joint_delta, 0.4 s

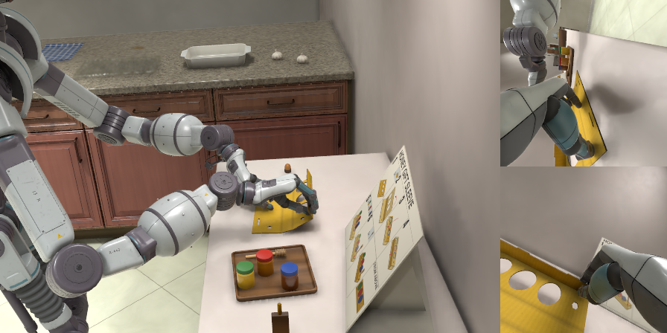R joints 27 34 -29 99 -27 -45 72, 790 -292 929, 66 -8 -75, 72 -22 66, 0, tips 21 50 153, 28 68 155, 6 68 154. L joints 45 21 -51 90 59 -41 -84, 722 -108 875, 72 -22 -66, 28 96 -2, 58, tips 16 -4 152, 19 -111 154, 9 -55 92. Torso joints 556. Camera 331 -1685 1815, 19 87 -45, 97 -25 -7

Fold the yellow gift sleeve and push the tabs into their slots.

R395470545571271534611500t502516494i501485494m501494496 L504495496483503501491486t512497501i503502501m500500500 T497
